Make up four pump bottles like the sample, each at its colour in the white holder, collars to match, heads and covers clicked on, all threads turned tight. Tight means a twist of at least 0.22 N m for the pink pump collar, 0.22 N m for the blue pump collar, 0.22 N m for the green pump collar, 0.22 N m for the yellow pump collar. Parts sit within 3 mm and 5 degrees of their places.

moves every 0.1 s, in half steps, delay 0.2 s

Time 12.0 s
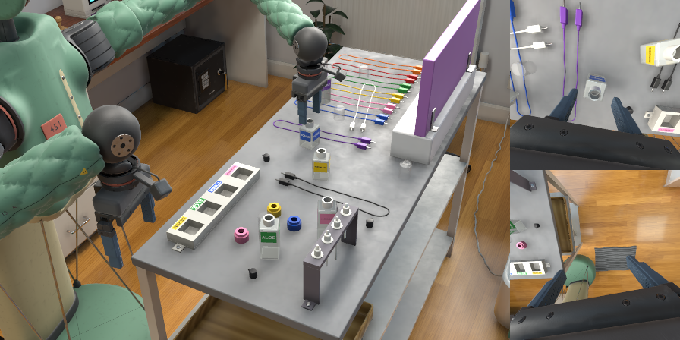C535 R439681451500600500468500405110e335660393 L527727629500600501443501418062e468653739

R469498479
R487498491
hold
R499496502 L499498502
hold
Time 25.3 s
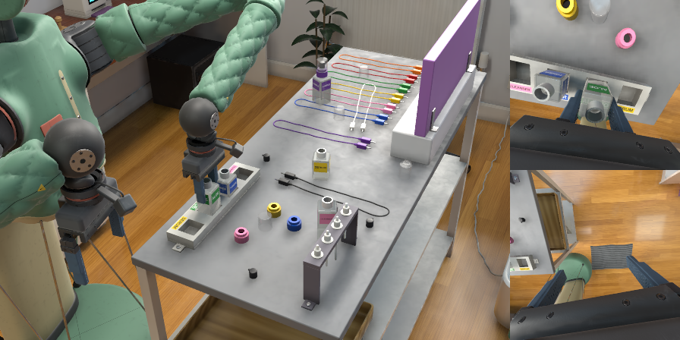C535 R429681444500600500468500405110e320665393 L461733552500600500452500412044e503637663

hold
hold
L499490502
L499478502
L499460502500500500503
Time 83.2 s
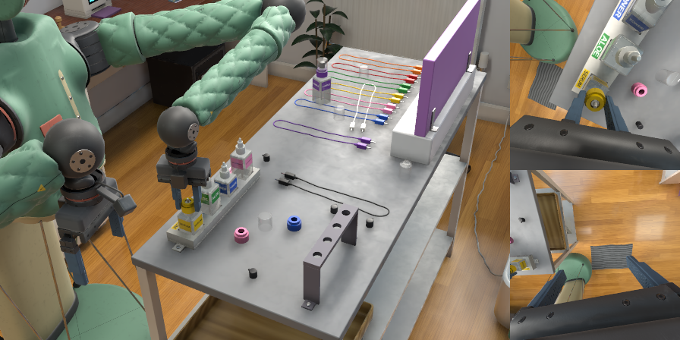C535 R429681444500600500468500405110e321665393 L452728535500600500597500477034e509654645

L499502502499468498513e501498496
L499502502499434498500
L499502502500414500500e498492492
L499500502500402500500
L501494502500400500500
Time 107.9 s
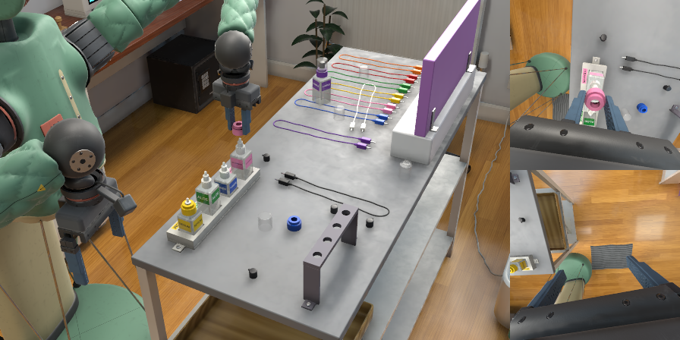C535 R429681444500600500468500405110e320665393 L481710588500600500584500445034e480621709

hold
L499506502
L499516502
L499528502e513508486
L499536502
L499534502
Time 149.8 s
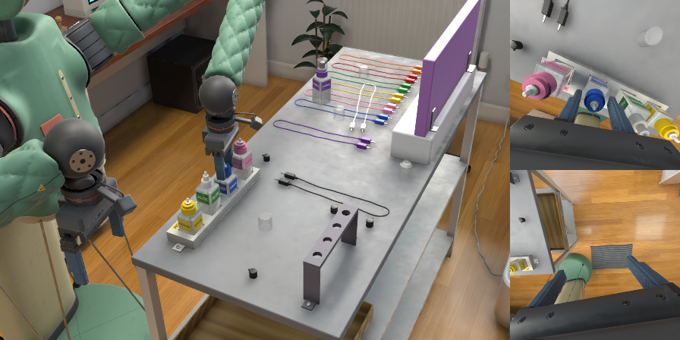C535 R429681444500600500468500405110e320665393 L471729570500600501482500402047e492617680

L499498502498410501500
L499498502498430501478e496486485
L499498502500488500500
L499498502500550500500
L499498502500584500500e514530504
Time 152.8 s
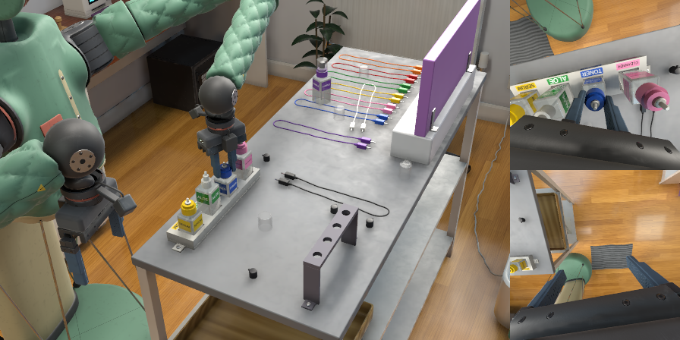C535 R429681444500600500468500405110e320665393 L471729570500600500587500550034e497636687

L499502502500546500500
hold
L499502502500502500500
hold
L499502502500494500513
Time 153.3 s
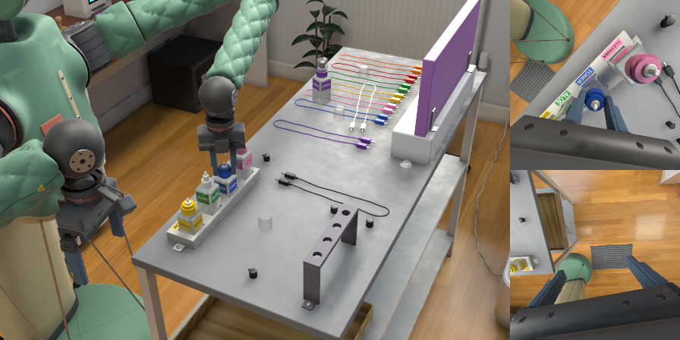C535 R429681444500600500468500405110e320665393 L471729570500600500600500506034e497637687

L499502502500466500500
L499502502500436500500e502496491
L501500502500412500500
L499496502499402498500e500488494
L499496502499398498500
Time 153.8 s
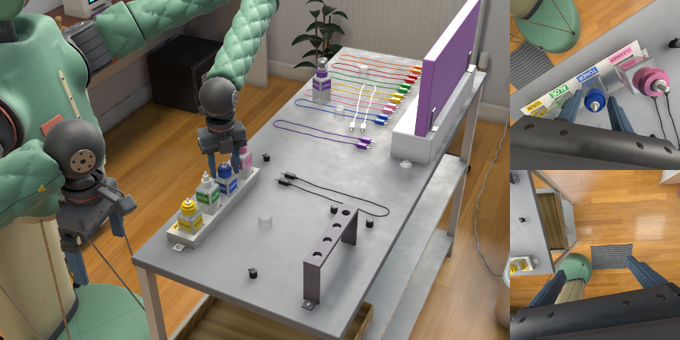C535 R429681444500600500468500405110e320665393 L471730570500600500592500539047e497637687

L498496501500398500500e501490489
L499498502500396500500
L499498502500396500500e500486492
L499498502500398500500
L499496502500398500500e499488490
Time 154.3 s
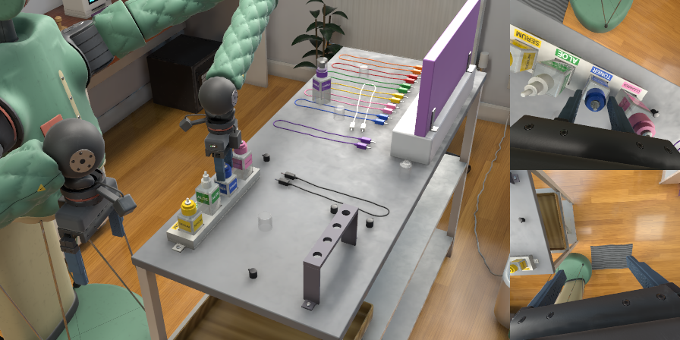C535 R429681444500600500468500405110e320665393 L471730570500600500518500598047e497633686

L499498502500396500500
L499498502500396500500e499488490
L499498502500396500500
L499496502499396498500e499486488
L499498502499396498500
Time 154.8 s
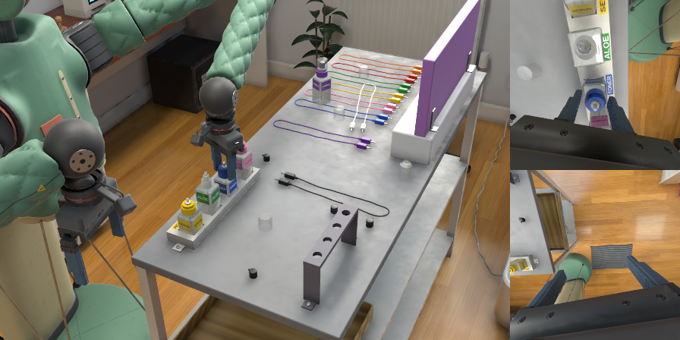C535 R429681444500600500468500405110e320665393 L471730570500600500428500569047e495629685

L499498502500396500500e500488485
L499498502500396500500e498484486
L498496501500396500500e498482486
L499498502500394500500
L499496502500398500500e499486488
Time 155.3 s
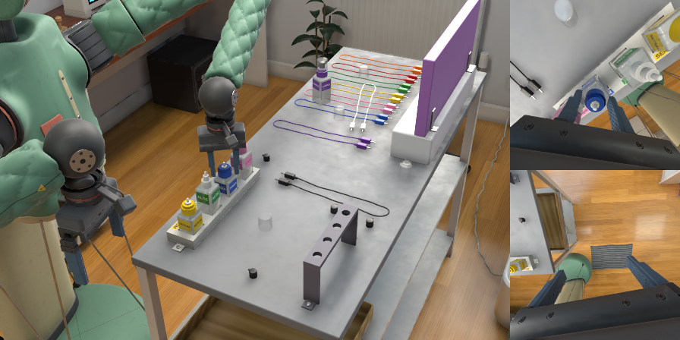C535 R429681444500600500468500405110e320665393 L471730570500600500403500478047e494624683

L499498502498398501500e496482487
L499498502498396501500
L499498502500396500500e496480485
L499496502500396500500
L499496502500408500500
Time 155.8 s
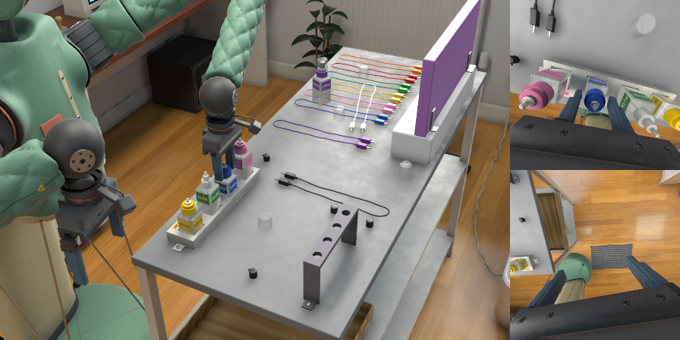C535 R429681444500600500468500405110e320665393 L471730570500600500465500406047e492619681

L499498502500430500478e498486486
L499498502500490500500
L499498502500550500500
L499498502500586500500e513528503
L499498502500600500500
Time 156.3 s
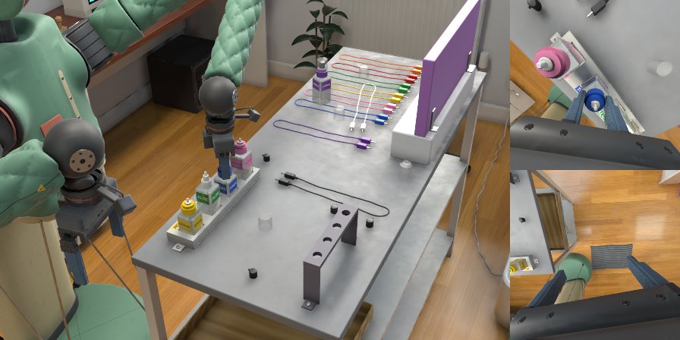C535 R429681444500600500468500405110e320665393 L471730570500600500512500401034e491614679

L499498502500604500500e513526503
L499500502500606500500
L499498502499604498500e510522499
L499498502500604500500
L501498502500604500500e508522500
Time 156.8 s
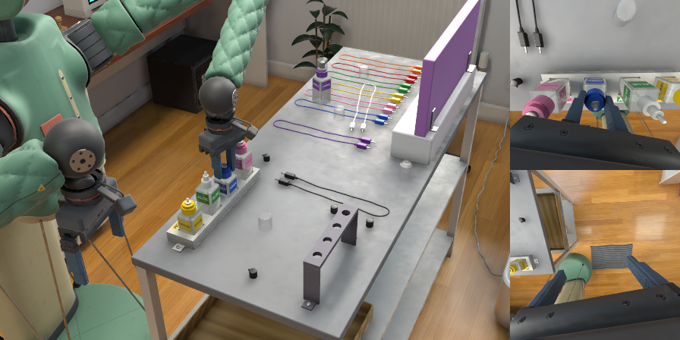C535 R429681444500600500468500405110e320665393 L471730570500600500425500433034e493621682

L501498502500606500500
L499498502499608498500e509522502
L499498502499606498500
L499498502500606500500e508516500
L501498502500606500500
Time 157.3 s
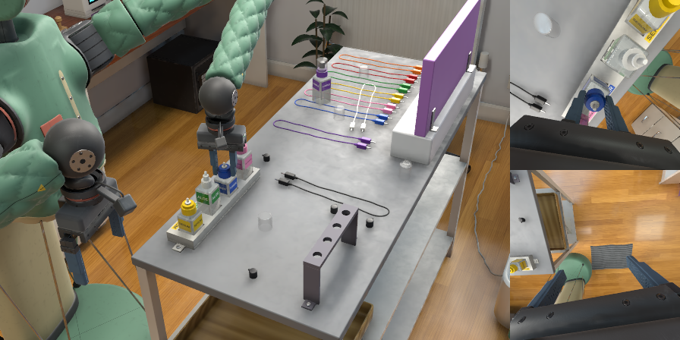C535 R429681444500600500468500405110e320665393 L471730570500600500404500527034e495626684

L501498502499606498500e508520500
L501500502498608499500
L499498502498608501500e506518500
L499498502500604500500
L498498501499606498500e507516496
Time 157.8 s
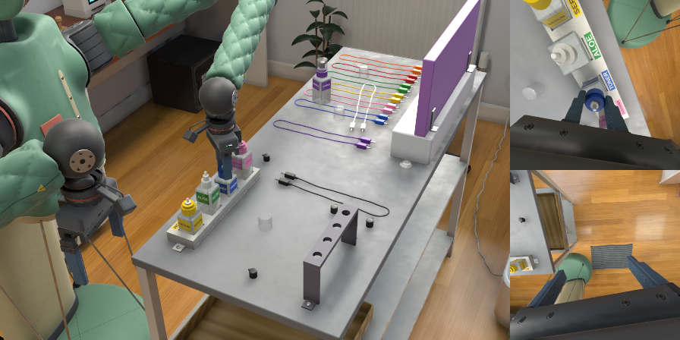C535 R429681444500600500468500405110e320665393 L471730570500600500472500596034e496631686

L498498501499606498500
L499498502500604500500e506516498
L501498502498604501500
L501500502500598500500e506516498
L499500502500582500500
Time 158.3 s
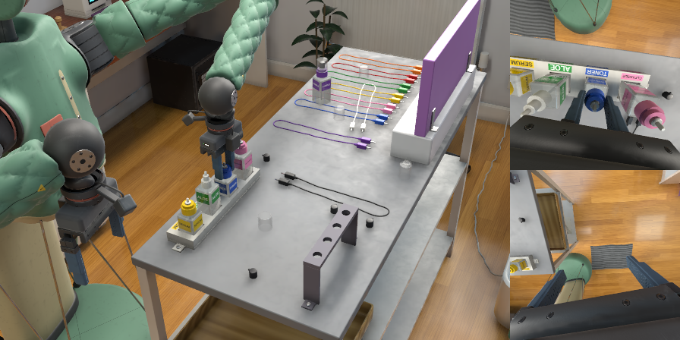C535 R429681444500600500468500405110e320665393 L471730570500600500564500576035e497634686

L499498502500548500500
hold
hold
hold
L499498502500504500516
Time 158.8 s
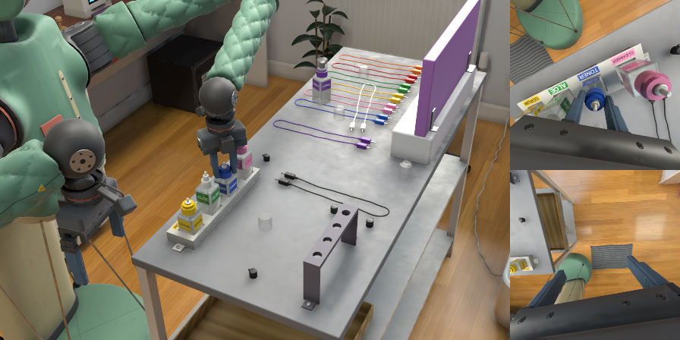C535 R429681444500600500468500405110e320665393 L471730570500600500592500538034e497637687

hold
hold
hold
hold
hold
L499492502
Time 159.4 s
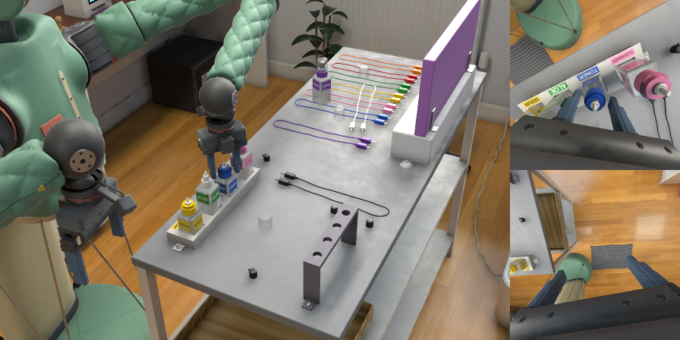C535 R429681444500600500468500405110e320665393 L471730570500600500593500537050e497637687

L499478502
L500458506500498500503e491478505
L503434512500494500500e483466515
L512418530500486500500e472468541
L524416558500472500500e458478572
L535422580500460500500e447488594
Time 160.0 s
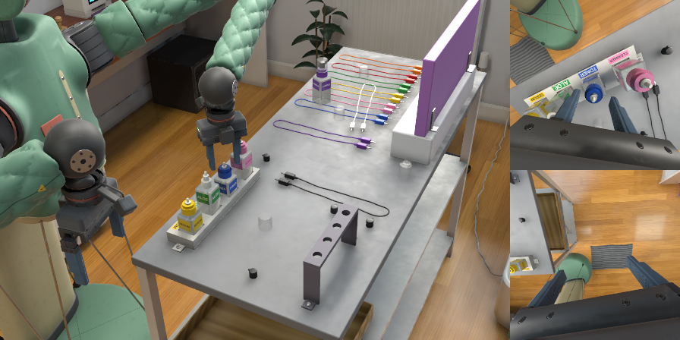C535 R429681444500600500468500405110e320665393 L472722571500600500592500539053e495632690

L542434590500456500500e444500598
L545444595500454500500e442508597
L546452599502450499500e441516593
L547458601502450499500e441524585
L547464603502450499500e440530583
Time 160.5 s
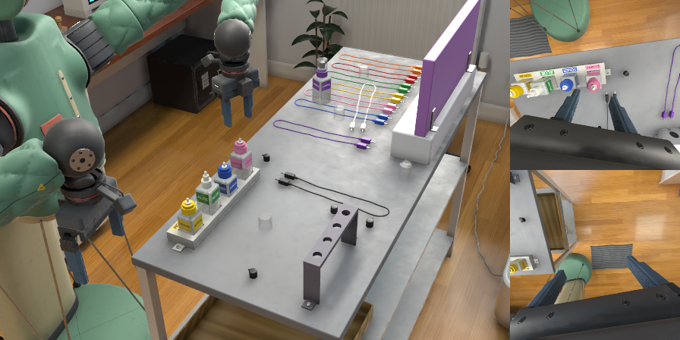C535 R429681444500600500468500405110e320665393 L482702592500600499572501569053e479630717

L550468604502446499500e441534579
L550472606500446500500e441536570
L550476606502448499500
L551480610502446499500
L550486606502446499500
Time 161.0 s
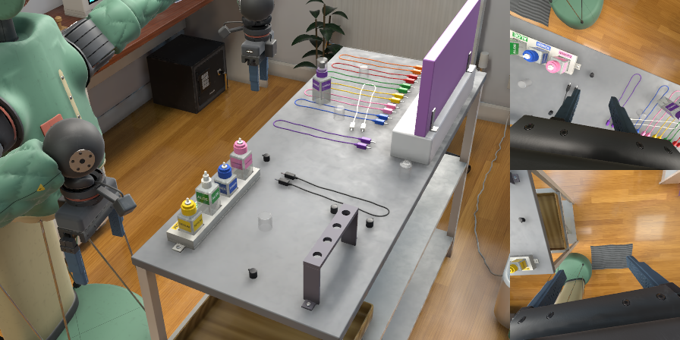C535 R429681444500600500468500405110e320665393 L495693619500600499531501595053e461638741

L551488608502446499500e452540544
L551492610502446499500e456538537
L551496610502444499500e460542534
L550502604502446499500e468538526
L550508606502446499500e467532524
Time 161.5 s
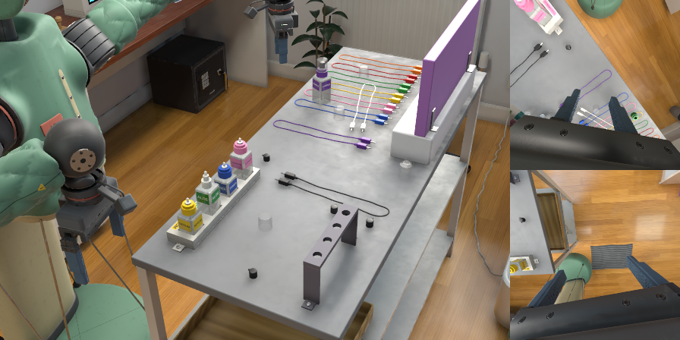C535 R429681444500600500468500405110e320665393 L510689649500600500479500598053e445652756

L550514604501448498500
L550518604501448498500
L550528604502446499500
L549536601502448499500
L548546597502450499500
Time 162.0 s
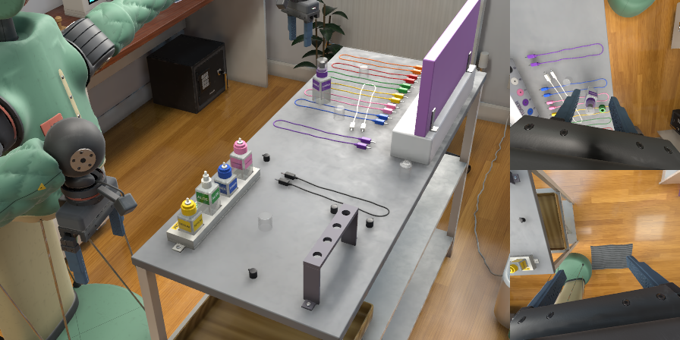C535 R429681444500600500468500405110e320665393 L524692679500600499433500574053e434664764

L544556590502454499500
L540568582501458498500
L535578573501462498500
L529588560502470499500
L524600547502476499500
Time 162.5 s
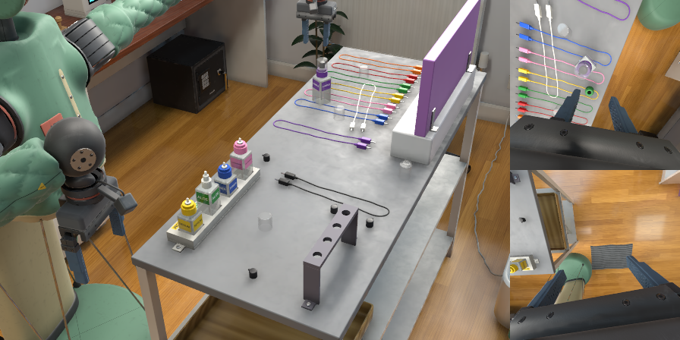C535 R429681444500600500468500405110e320665393 L537707705500600499407500536053e429671767

L515602533501482498500
L510594520501488498500
L503574510
L501544504499498498500
L499524502
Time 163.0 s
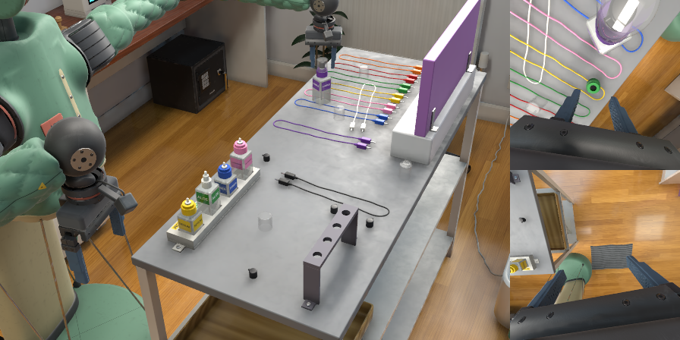C535 R429681444500600500468500405110e320665393 L544735717500600500401500515053e427675767

hold
hold
hold
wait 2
L499496496
L498496494
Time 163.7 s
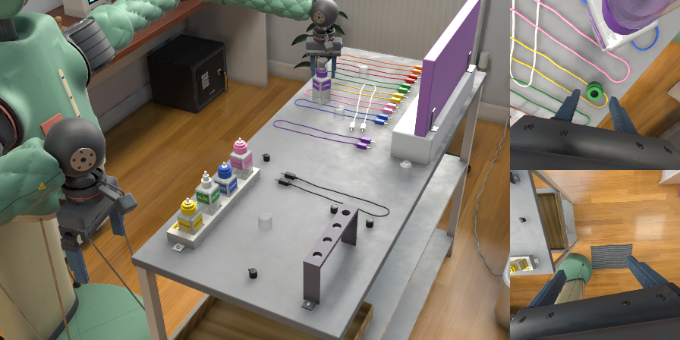C535 R429681444500600500468500405110e320665393 L544741718500600500401500514053e428675767

hold
hold
hold
L498508501
L498522501
L498528499
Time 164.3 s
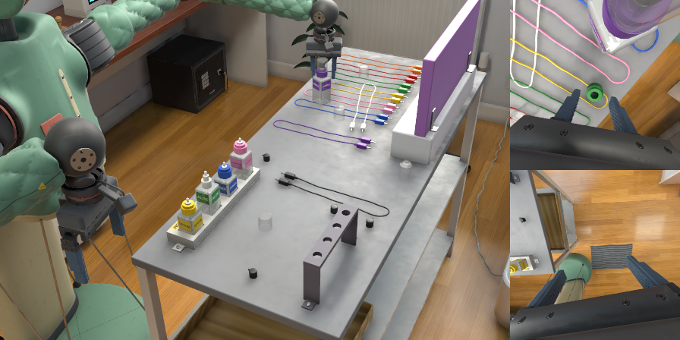C535 R429681444500600500468500405110e320665393 L544741718500600500401500514053e428675767

L498524499500500500472
L498512499
hold
hold
hold
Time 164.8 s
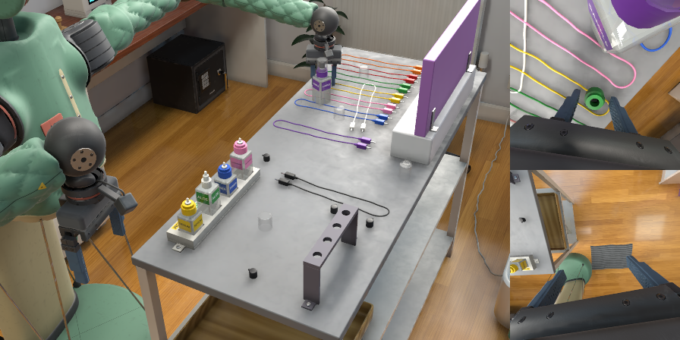C535 R429681444500600500468500405110e320665393 L544748718500600500401500514052e429675767

hold
L498494501
L498484501
L498468499
L496442495500498500500
L495416489500496500500
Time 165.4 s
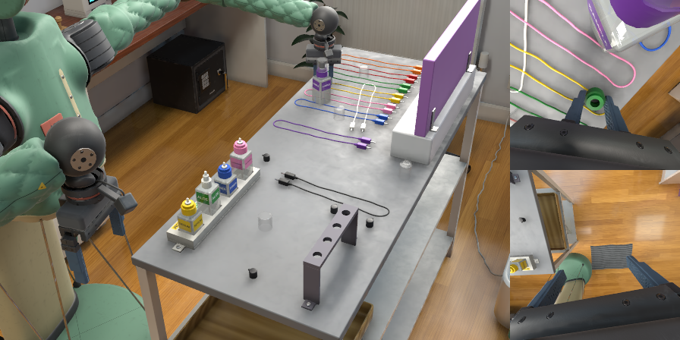C535 R429681444500600500468500405110e320665393 L544747718500600500401500514034e428675767

L488400480500492500500
L484388471500488500500
L477392454501482502500
L471400440501476502500
L463412427500470500500
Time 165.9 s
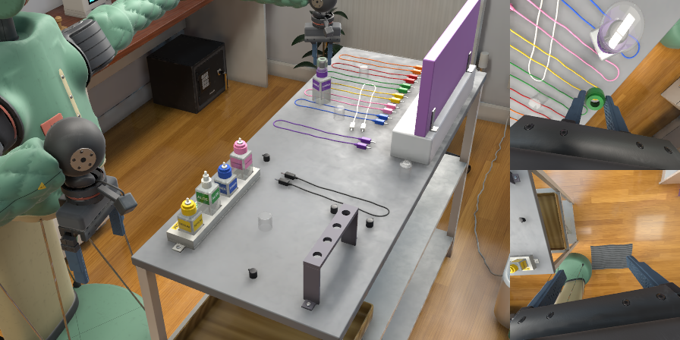C535 R429681444500600500468500405110e320665393 L542725714501600500400501508034e427674768

L456424417500466500500
L454438409500464500500
L452450403498462501500e529472484
L449460398499458502500e533468483
L446466397499456502500e538466479
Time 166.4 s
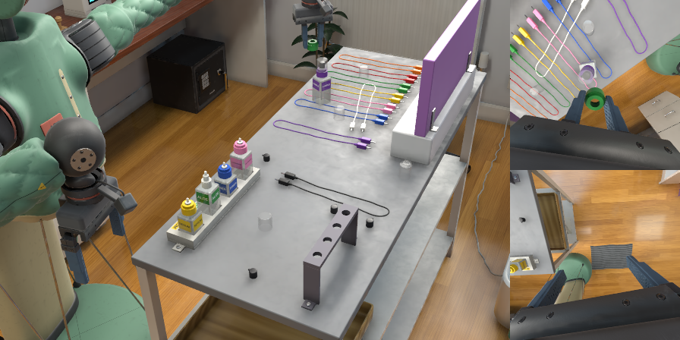C535 R429681444500600500468500405110e320665393 L532703694501600500402501479034e431670766

L446474395500456500500
L448478394500456500500
L448486394498456501500
L445490391498454501500e551456465
L446496395498456501500e550450463
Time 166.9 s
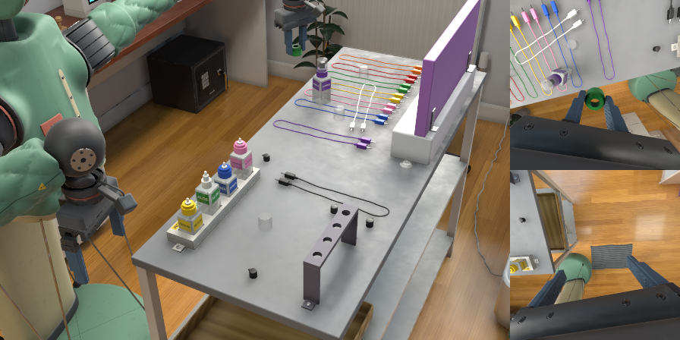C535 R429681444500600500468500405110e320665393 L518695666500600501419501442034e439663761

L448496394498456501500
L448502394498456501500
L448506396498456501500
L448506396498456501500e563446437
L446508395498456501500e565442428
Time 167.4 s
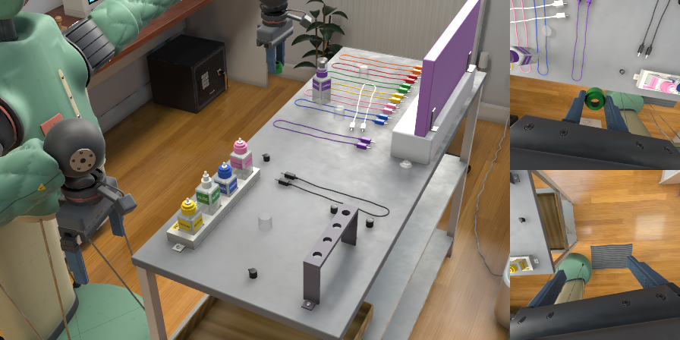C535 R429681444500600500468500405110e320665393 L504694636500600501451501413034e453651751

L446510395498456501500e567444421
L448512394498456501500e569448412
L448514394498454501500e569448404
L449516398498456501500e563450399
L449518398498456501500e562452387
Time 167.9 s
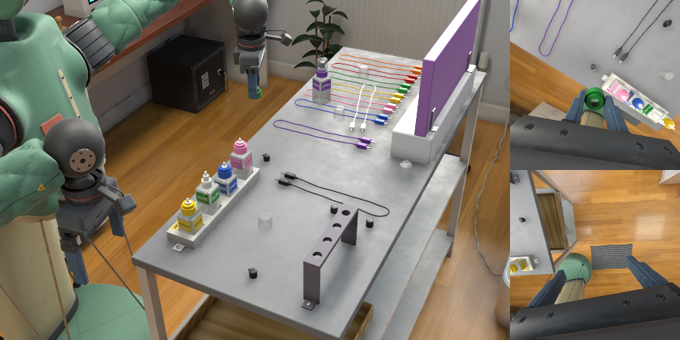C535 R429681444500600500468500405110e320665393 L489697607500600501491501400034e470635731

L449520398498456501500e559456384
L449520400498458501500e554458379
L450520404498460499500e547466379
L455520413498462499500e539472385
L462518421498466501500e531476394
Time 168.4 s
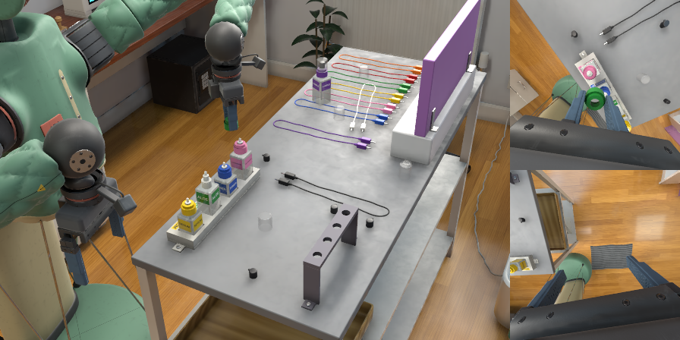C535 R429681444500600500468500405110e320665393 L475702578500600501532501405034e485621701

L467514434498470501500e524482406
L472512445498476501500e520488422
L476510457498482501500
L481510468500486500500
L488506480500490500500
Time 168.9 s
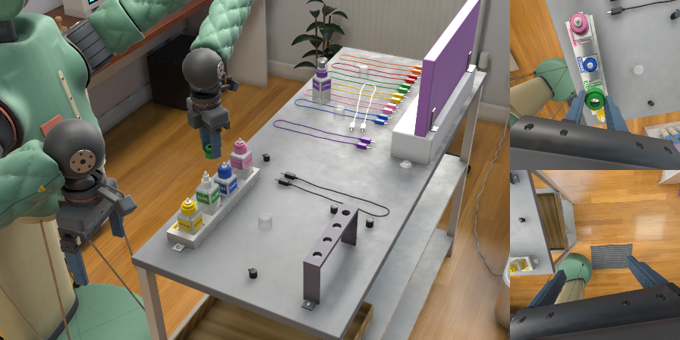C535 R429681444500600500468500405110e321665393 L465707558500600500559500420034e492614675

L493500490498494501500
L495498495
hold
hold
hold
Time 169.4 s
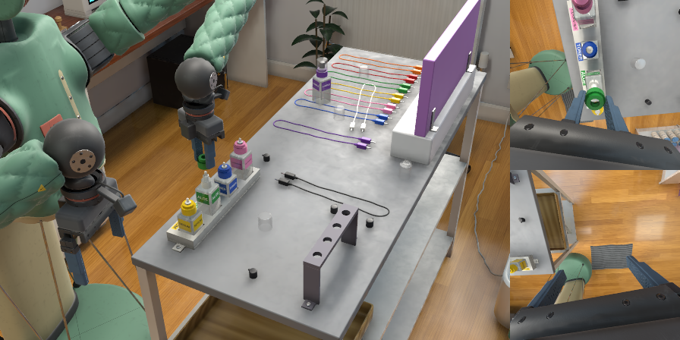C535 R429681444500600500468500405110e321664393 L462709552500600500566500425034e493612667

hold
L499498504
L500500506
hold
L499498504
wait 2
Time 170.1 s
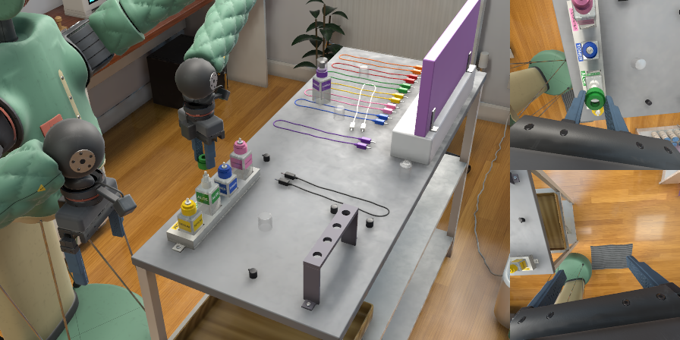C535 R429681444500600500468500405110e320665393 L462709552500600500566500425034e493613667

L499506502
L497516503
L497528503
L497536503
L499534502e512516482
L499528502
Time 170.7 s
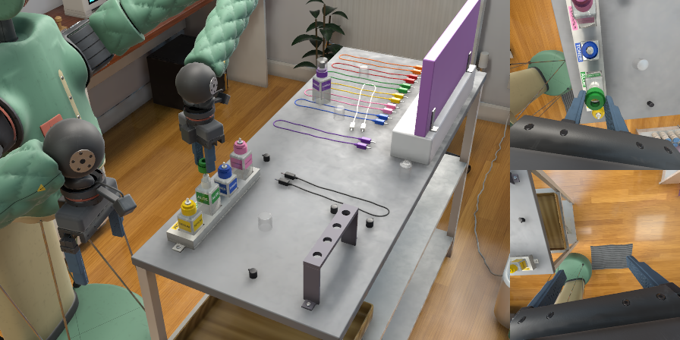C535 R429681444500600500468500405110e320665393 L462713552500600500566500425034e494615666

L499522502
L497518503499506498500
L497512503499534498500
L499512502500566500500
L501506502500588500500e515534500
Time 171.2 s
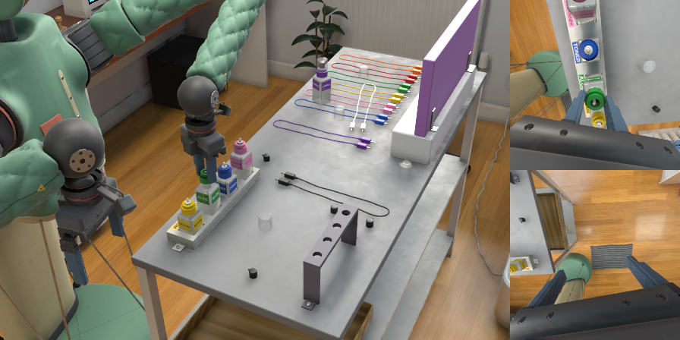C535 R429681444500600500468500405110e320664393 L462720552500600500565500424034e496617664

L499502504500602500500
L499502502500608500500e515534500
L499502502500610500500
L499502502502608499500e513532496
L499502502502610499500
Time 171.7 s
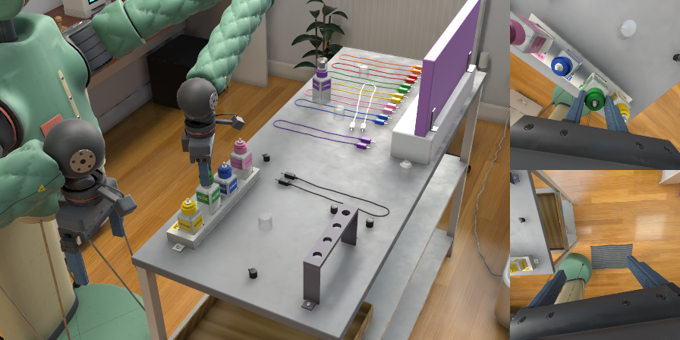C535 R429681444500600500468500405110e321665393 L462721552500600500487500401034e499625666

L501502502502606499500e512530497
L501500502500606500500
L499500502500608500500e510526497
L499500502499608498500
L499500502501606498500e511528495
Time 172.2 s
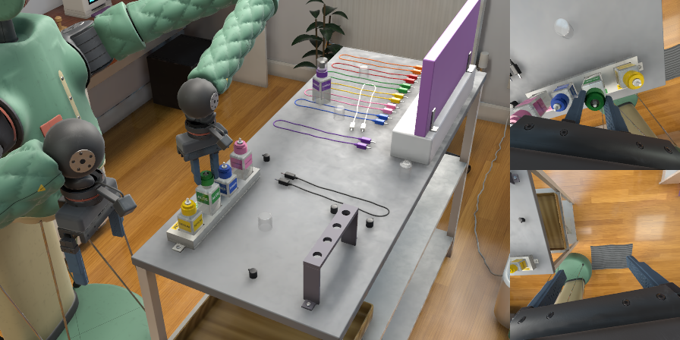C535 R429681444500600500468500405110e321665393 L462721552500600500408499460034e501633667

L501500502501608498500e509524495
L501500502500608500500
L501500502499608498500e508524498
L499500502499610498500
L499500502499608498500e508522498
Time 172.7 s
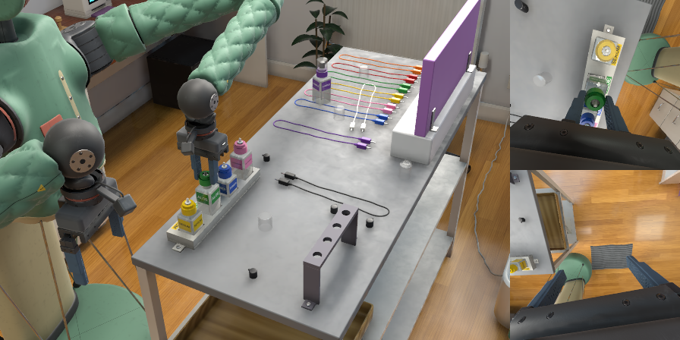C535 R429681444500600500468500405110e321665393 L462722552499600500418499557034e503639668

L499500502498610501500
L499500502498608501500e506526498
L499500502500608500500
L499500502500608500500e505520496
L499500502498608501500
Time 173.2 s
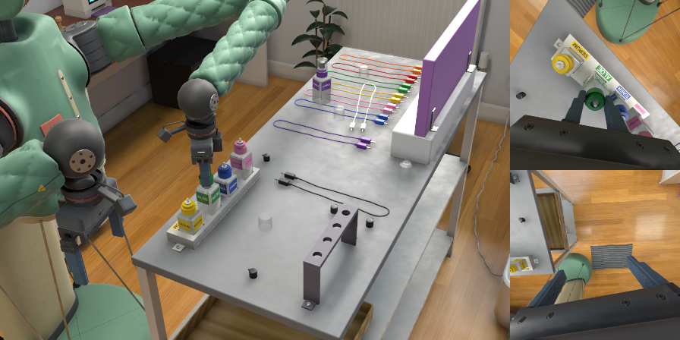C535 R429681444500600500468500405110e320665393 L462722552500600500507500600034e504644668

L499500502498608501500e504520499
L499500502500610500500
L499500502500608500500
L499498502500594500500e506522498
L499498502498580501500
